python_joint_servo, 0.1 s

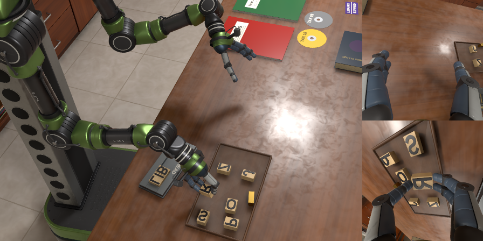R joints 3 -3 108 -17 -51 -155, 572 -277 75, 30 -4 -95, -88 38 -29, 38, tips 0 -28 145, 12 27 146, -12 27 146. L joints 13 7 104 62 -91 60, 621 188 165, 67 -28 -68, -27 -95 13, 126, tips 0 75 145, 12 -74 147, -12 -74 147. Torso joints 606. Base. Camera 783 -1061 1359, -21 62 -76, 97 22 -9
right.servo_j([0.056, -0.044, 1.891, -0.301, -0.887, -2.702])
right.gripper.move(0.038)
right.move_thumb(0.000, -0.028, 0.145)
right.move_index(0.012, 0.027, 0.146)
right.move_middle(-0.012, 0.027, 0.146)
left.servo_j([0.234, 0.127, 1.814, 1.091, -1.597, 1.043])
left.gripper.move(0.126)
left.move_thumb(0.000, 0.075, 0.145)
left.move_index(0.012, -0.074, 0.147)
left.move_middle(-0.012, -0.074, 0.147)
torso.move(0.606)
base.move(0.000, 0.000, 0.000)

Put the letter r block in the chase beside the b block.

right.servo_j([-0.011, -0.303, 2.023, -0.616, -0.496, -2.322])
right.gripper.move(0.023)
right.move_thumb(0.000, -0.024, 0.144)
right.move_index(0.012, 0.024, 0.145)
right.move_middle(-0.012, 0.023, 0.146)
left.servo_j([0.233, 0.129, 1.810, 1.089, -1.595, 1.043])
base.move(0.000, 0.000, 0.001)
